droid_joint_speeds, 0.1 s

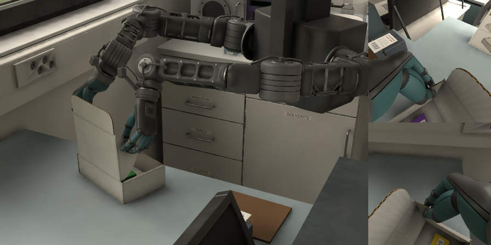R joints 102 50 -100 97 64 -81 138, 652 -268 179, 41 36 -84, 26 -93 -27, 0, tips 16 40 125, 23 52 126, 4 53 125, -12 52 122. L joints 101 3 -99 72 70 -92 161, 641 -46 178, 44 -33 -83, -19 -94 27, 0, tips 15 -36 123, 20 -49 125, 3 -50 124, -13 -49 121. Torso joints 271. Base. Camera 1294 1048 859, -55 -71 -43, -79 62 -1

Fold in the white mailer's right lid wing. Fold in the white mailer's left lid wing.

[-0.09, -0.13, 0.07, -0.06, -0.01, -0.23, 0.69, 0.99, 0.000, 0.000, 0.000, 0.000, 0.000, 0.000, 0.000, 0.000, 0.000, 0.000, 0.000, 0.000, -0.09, -0.18, 0.05, -0.30, 0.10, -0.15, 0.43, 1.00, 0.000, 0.000, 0.000, 0.000, 0.000, 0.000, 0.000, 0.000, 0.000, 0.000, 0.000, 0.000, 0.027, 0.000, 0.000, 0.00]
